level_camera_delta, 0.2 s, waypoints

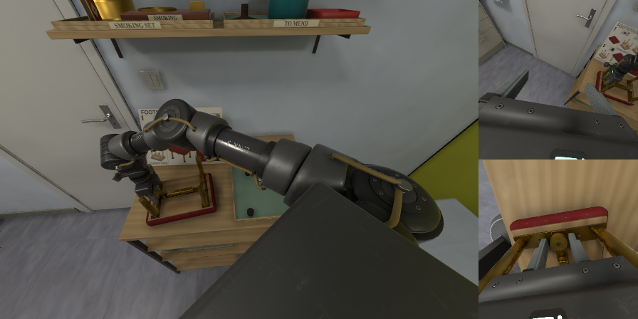R -354 590 358, 1 100 -1, -30 1 95, 40. L -574 222 -19, -39 59 71, 90 9 42, 110. Base. Head -41 46. Camera 1487, 0 72 69, 100 0 0

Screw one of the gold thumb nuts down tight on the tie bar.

R500499501500443500500 L500499500 B500500500 E500500
